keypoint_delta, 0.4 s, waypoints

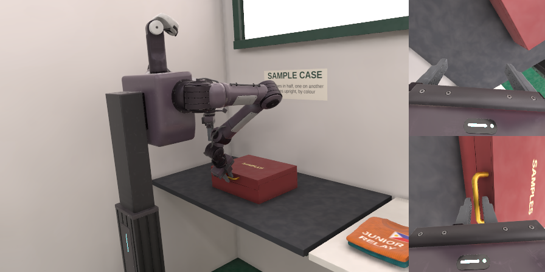R 77 551 1568, 30 79 53, 65 -58 49, 20. L 7 411 1887, 0 100 -1, -13 -1 -99, 110. Base. Camera 653, -2 21 98, 100 8 0

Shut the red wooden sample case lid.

R497496497501499500501499500 L500500500 B500500500
